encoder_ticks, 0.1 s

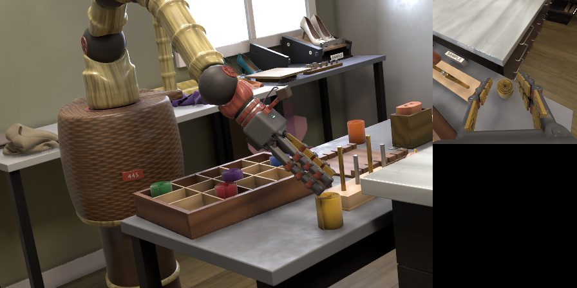R joints -11 46 33 50 64 33 85, 866 301 109, 39 57 -72, 82 -57 -1, 64. Torso joints 280. Camera 2051 -202 498, -95 24 -23, 27 95 -14
1923,2574,2426,2618,2777,2420,3016,64,280

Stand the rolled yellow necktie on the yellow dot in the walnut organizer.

1923,2589,2434,2606,2793,2416,2998,64,280
